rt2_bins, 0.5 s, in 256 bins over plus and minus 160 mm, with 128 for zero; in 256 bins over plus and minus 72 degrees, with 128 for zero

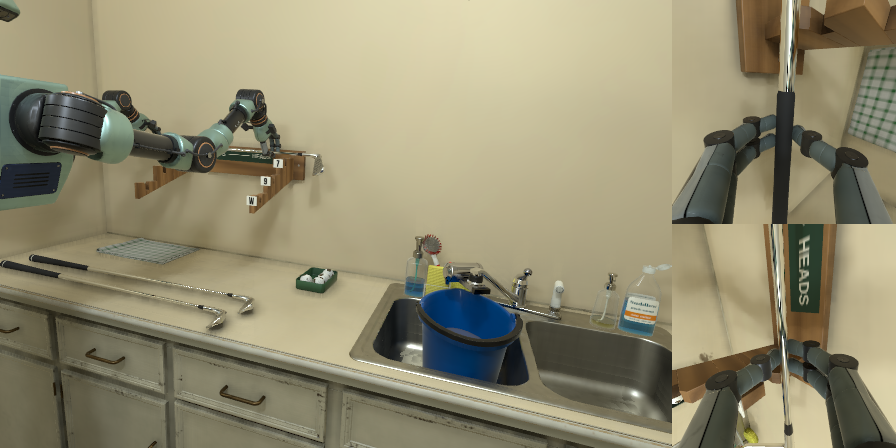R 830 -267 442, 71 0 -71, 71 0 71, 2, tips 0 -10 144, 12 9 146, -12 9 145. L 827 261 441, 76 0 -64, -64 0 -76, 12, tips 0 15 145, 12 -14 146, -12 -14 146. Base. Camera -499 -955 510, 93 30 -21, 32 -95 6

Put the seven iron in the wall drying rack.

0 126 129 119 128 128 128 255 128 128 128 128 128 128 128 128 128 125 130 120 128 128 128 255 128 128 128 128 128 128 128 128 128 128 128 128
